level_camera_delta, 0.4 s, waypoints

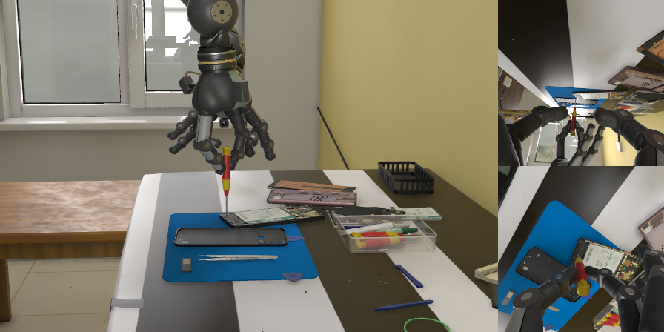R -36 251 1127, 8 100 5, 70 -9 71, 5, tips 0 -13 144, 23 78 145, 0 11 146, -23 78 145. L -35 266 1324, 4 70 -71, 100 0 6, 29, tips 0 25 129, 23 -102 129, 0 -22 131, -23 -103 129. Base. Camera 1051, 0 22 97, 100 0 0

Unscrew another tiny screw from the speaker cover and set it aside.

R500503499499441501495t500519491i500500499m500470484r500500500 L500500500500500500501t500501500i500500500m500500500r500501501
